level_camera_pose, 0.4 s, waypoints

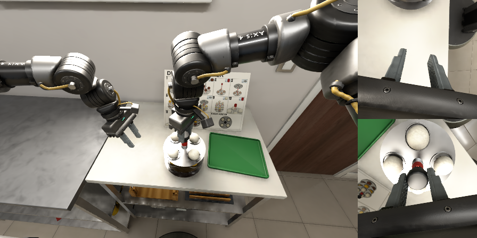R 22 396 318, 1 100 0, -60 0 -80, 34. L -173 439 332, 33 94 -12, -33 0 -94, 38. Base. Camera 582, 0 70 71, 100 0 0
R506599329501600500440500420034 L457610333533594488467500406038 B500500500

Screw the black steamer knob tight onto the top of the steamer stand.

R505599329501600500407501463024 L457610333532594488467500406038
